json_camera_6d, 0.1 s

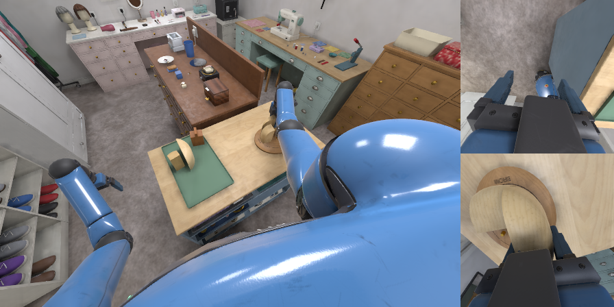R 271 -195 952, 0 57 82, -29 -79 54, 54. L -562 181 707, 0 57 82, 89 -37 26, 94. Base. Camera 778, 0 -57 -82
{"right": {"position": [0.271, -0.195, 0.952], "rotation": [-0.958, 0.238, -0.162, -0.288, -0.788, 0.544], "gripper": 0.054}, "left": {"position": [-0.562, 0.181, 0.707], "rotation": [-0.452, -0.732, 0.510, 0.892, -0.371, 0.257], "gripper": 0.094}, "base": [0.000, 0.000, 0.000]}

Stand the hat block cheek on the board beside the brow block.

{"right": {"position": [0.271, -0.194, 0.952], "rotation": [-0.958, 0.238, -0.162, -0.288, -0.788, 0.544], "gripper": 0.041}, "left": {"position": [-0.562, 0.183, 0.708], "rotation": [-0.452, -0.733, 0.508, 0.892, -0.372, 0.257], "gripper": 0.094}, "base": [0.000, 0.000, 0.000]}
